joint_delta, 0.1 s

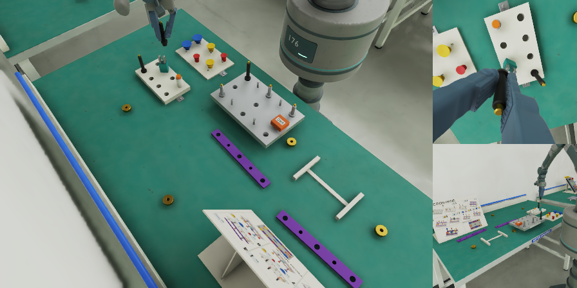R joints 24 41 92 0 46 99, 582 -250 1009, 1 0 -100, 83 -55 1, 10. Torso joints 281. Base. Camera 942 549 1652, -31 -45 -84, -79 61 -3

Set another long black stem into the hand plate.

R456460560502485542490 B500500500
